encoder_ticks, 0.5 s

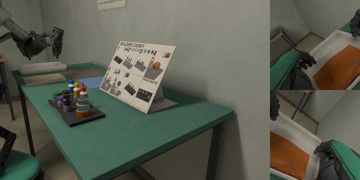R joints 37 25 -26 83 57 -70 -32, 567 -128 126, 5 7 -100, 61 78 9, 72, tips 15 3 124, 21 90 125, 4 90 125, -13 91 122, -27 91 109. L joints 23 2 -52 106 -26 -108 85, 433 -8 128, 18 -9 -98, -75 -66 -8, 72, tips 15 -4 125, 21 -90 126, 4 -91 125, -13 -91 122, -27 -91 109. Torso joints 349. Base. Camera -653 -1245 334, 89 33 -30, 35 -94 0
2466,2329,1757,2994,2699,1257,1683,72,15,3,124,21,90,125,4,90,125,-13,91,122,-27,91,109,2310,2071,1458,3257,1756,824,3019,72,15,-4,125,21,-90,126,4,-91,125,-13,-91,122,-27,-91,109,349,0,0,2048

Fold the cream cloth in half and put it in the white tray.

2465,2329,1757,2995,2699,1257,1683,72,15,4,124,21,90,125,4,91,125,-13,91,122,-27,92,108,2310,2071,1458,3257,1755,823,3019,72,14,-3,124,21,-91,126,4,-91,125,-13,-91,122,-28,-92,108,349,-15,13,1876
